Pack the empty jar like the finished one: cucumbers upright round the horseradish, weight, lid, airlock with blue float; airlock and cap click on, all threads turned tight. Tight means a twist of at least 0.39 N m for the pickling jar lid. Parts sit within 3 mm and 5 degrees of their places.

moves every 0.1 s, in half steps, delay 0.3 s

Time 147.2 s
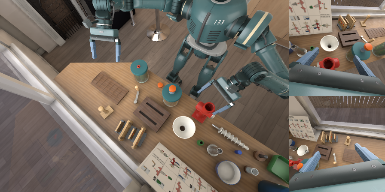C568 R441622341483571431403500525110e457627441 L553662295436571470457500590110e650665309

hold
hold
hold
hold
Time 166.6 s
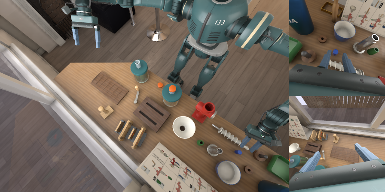C568 R414622364482571431403500525110e456629452 L606702243467573440413500549036e678646326

L489532480
L488540476
L489540474497498500496
L491534479
L492526486
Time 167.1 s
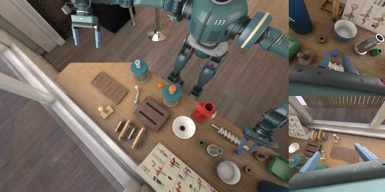C568 R414622364482571431403500525110e456629452 L604708240467573440412500548036e675651324

L495514491
hold
hold
L500498500500500500496
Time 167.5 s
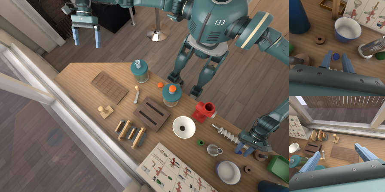C568 R414622364482571431403500525110e456629452 L603713237468572439412500547032e672655321

hold
L500500500500500500496
hold
L501500501500500500496
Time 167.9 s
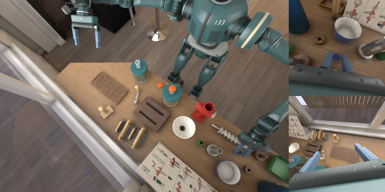C568 R414622364482571431403500525110e456629452 L602713237468572439412501547028e672655321

hold
L500500500500500500496
hold
hold
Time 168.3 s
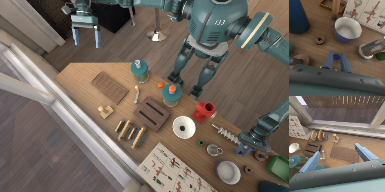C568 R414622364482571431403500525110e456629452 L603713237468572439412501547022e672655321

hold
L499480501
L497456503500502500500
L494436508500504500500
L486426514500506500500
L475414523500508500500
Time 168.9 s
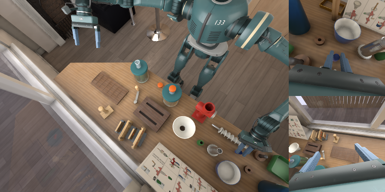C568 R414622364482571431403500525110e456629452 L602709237467572439412501548022e673654322

L470404529500510500500
L468400533500510500500
L468398533500510500500
L467400535501512501500
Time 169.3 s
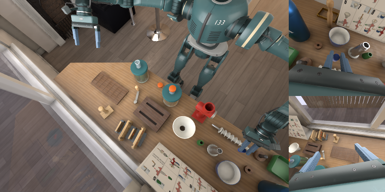C568 R414622364482571431403500525110e456629452 L598691241464572441415501553022e675650323

L465402536501512501500e485498484
L457410544500514500500e476500478
L446422554500516500500e468504472
L436442564500518500500e465508472
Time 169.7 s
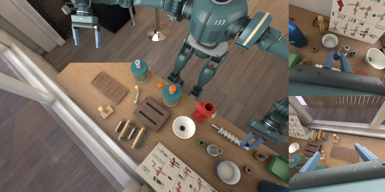C568 R414622364482571431403500525110e456629452 L591669249459572444420500559022e673649321

L428460572500520500500e461506471
L423478579500520500500
L420492582500520500500
L420496582500520500500
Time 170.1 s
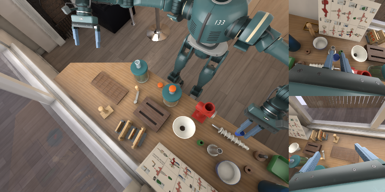C568 R414622364482571431403500525110e456629452 L577656262452572450428500569022e666650315

L420496582500520500500
L420496582500522500500
L420498582503522500500
L420496582503520500500
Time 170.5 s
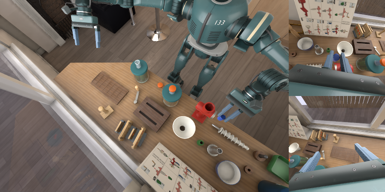C568 R414622364482571431403500525110e456629452 L560654280446572457439501579022e655653309

L422496583500520500500
L422496583500520500500
L422496583500520500500
L422496583500522500500
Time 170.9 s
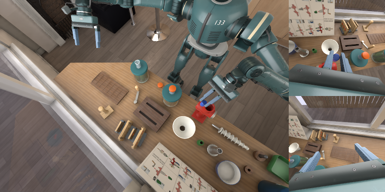C568 R414622364482571432403500525110e456629452 L543653298440573467452500588022e638654303

L423496582501522501500
L423496582501520501500
L422494583500520500500
L422496583500520500500
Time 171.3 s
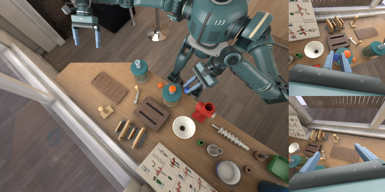C568 R414622364482571432403500525110e456629452 L526653315436573477466500594022e619653301

L422496583501520501500
L423496582501522501500
L423496582500522500500
L423500585500522500500
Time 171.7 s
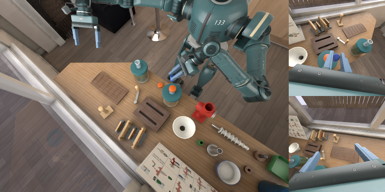C568 R414622364482571432403500525110e456630452 L509652333433573486480500598022e599651304

L425504583499522501500
L426512582500522503500
L427520580501522501500
L427528578500522500500
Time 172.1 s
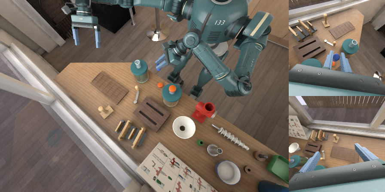C568 R414622364482571432403500525110e456630452 L493652351432573497496500600022e581648311

L435532571500522500500
L451528555501518501500
L467520537501514501500
L483510517
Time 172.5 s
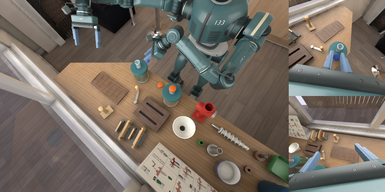C568 R414622364482571431403500525110e456629452 L478657368433573508513500599022e568649321

hold
L500500500
hold
hold
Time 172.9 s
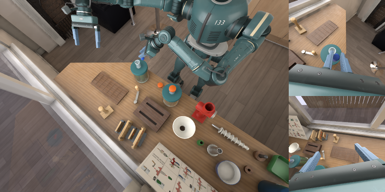C568 R414622364482571431403500525110e456630452 L473660373433573513519500598022e565651325

L482504495
L463508491
L458510488500498503500
L462512489
L478518494
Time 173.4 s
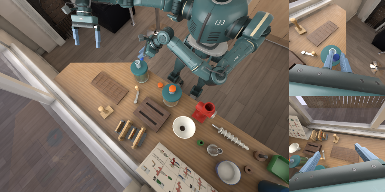C568 R414622364482571431403500525110e456630452 L469661372433573513519500598022e563651326

L492524497
L500530500
L500532500
L500528500
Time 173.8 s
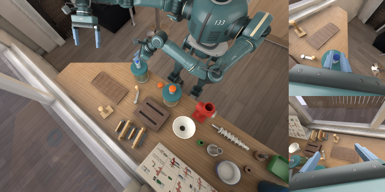C568 R414622364482571431403500525110e456630452 L464665370432572512518500598022e562652328

L500522500
L500512500
hold
hold
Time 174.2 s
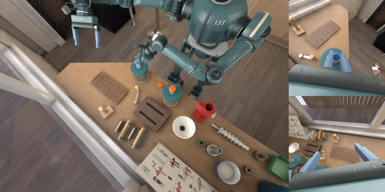C568 R414622364482571431403500525110e456630452 L464671370432572512518500598022e562656328

hold
L500500500500500500511
hold
hold
hold
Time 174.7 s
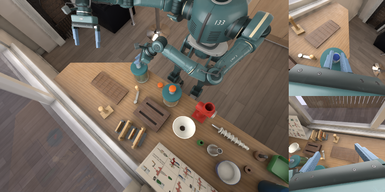C568 R414622364482571431403500525110e456630452 L464671370432572512518500598022e563656328

hold
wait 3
L504488499
L509466497
L517456495500492500503
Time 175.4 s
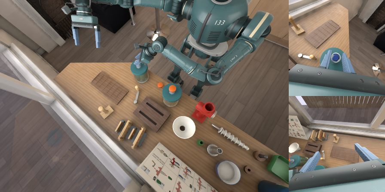C568 R414622364482571431403500525110e456630452 L464671370432572512518500598033e563656328

L524464491500480500500
L533484485500468500503
L539506482500464500500
L543524481501462499503
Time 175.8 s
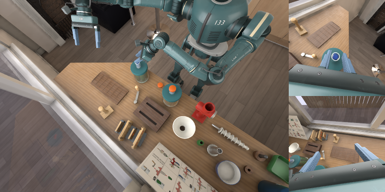C568 R414622364482571431403500525110e456630452 L467664369431572508511500599036e563652326

L544536480501462499500
L546540478501462499503
L547540480501462499500
L547540483500460497503
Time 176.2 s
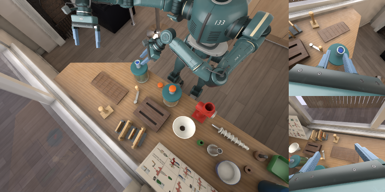C568 R414622364483571431403500525110e456630452 L476667365431572489484500599040e566653323

L547542483499460499500
L547544483500462500500e506500494
L547552480501462499500e506482492
L547562480501462499505e503476494
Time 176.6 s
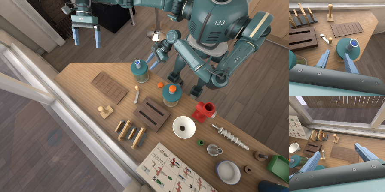C568 R414622364482571431403500525110e456630452 L486676361438572470456500590046e567656323

L546576484501462499500e497474500
L540588487501466499500e493474504
L533594488501470499500e487494512
L524586491501476499500e490520512
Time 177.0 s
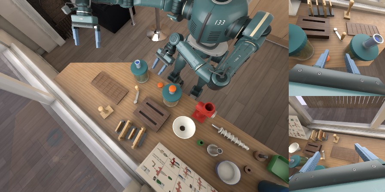C568 R414622364482571431403500525110e456629452 L497689357449572454433499574051e568652321

L517566495501484499500e493522510
L510540499500492500503e494504506
Le496500504
L500502500
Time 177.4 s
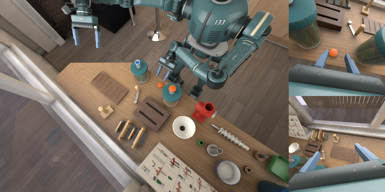C568 R414622364482571431403500525110e456629452 L502707355458573446421500561051e566654323

R500500500
hold
hold
hold
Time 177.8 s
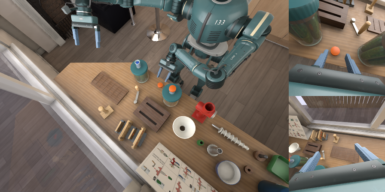C568 R414622364482571431403500525110e456629452 L503709355459573445420500560054e566654324

L495514489
L489530480499500499497
L486538474
L485536476499500501496
L488532479
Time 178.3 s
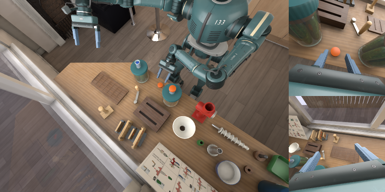C568 R414622364482571431403500525110e456629452 L502712353459573445420500560054e566655323

L490526484500500500500
L495514491
hold
L500500500
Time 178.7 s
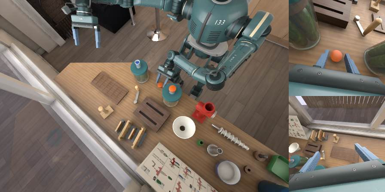C568 R414622364482571431403500525110e456629452 L499719348459572444420500560050e567658323

L500500500500500500496
hold
hold
L500500500500500500496
hold
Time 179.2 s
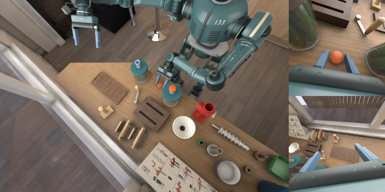C568 R414622364482571431403500525110e456629452 L499720348459572445420500560046e567658323

L500500500500500500496
hold
L500500500500500500496
hold
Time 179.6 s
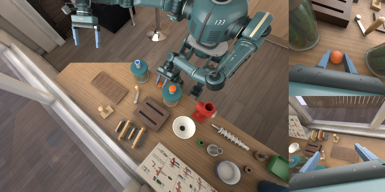C568 R414622364482571431403500525110e456629452 L499720348459572445420500560039e567658323

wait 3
L499480501
L499456501500502500500
L494438503500508500500
L489428505500514500500
L480412511500522500500
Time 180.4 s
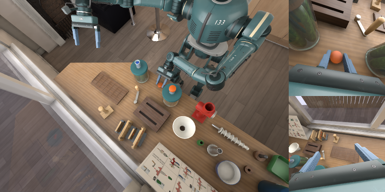C568 R414622364482571431403500525110e456629452 L498717348459572445420500560039e567656323

L476400515500528500500e512434489
L474398516500532500500
L471404516500536500500
L470424518500538500500
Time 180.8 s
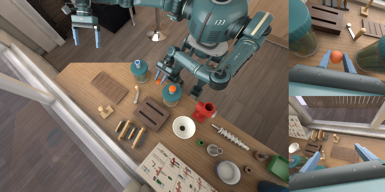C568 R414622364482571431403500525110e456630452 L495700350452572450428500570039e569645320

L468442519500538500500
L468460519500538500500
L470472518500538500500
L471478519501538501500
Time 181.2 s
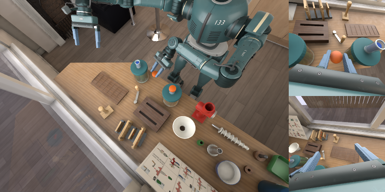C568 R414622364482571431403500525110e456630452 L489682354441573465449501586039e573636318

L471480522501538501500
L471480519500538500500
L473478521500538500500
L473474521500538500500
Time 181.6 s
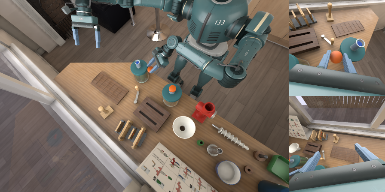C568 R414622364482571431403500525110e456630452 L483675358434573483475500597039e575636317

L474472519499536501500
L477476516499532501500
L483480514500526500500
L491490508500516500500
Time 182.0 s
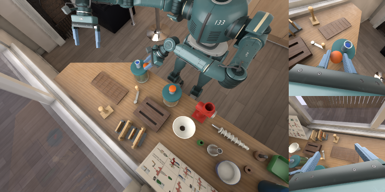C568 R414622364482571431403500525110e456630452 L477670362432573502503500600039e574636317

L496496504
hold
hold
hold
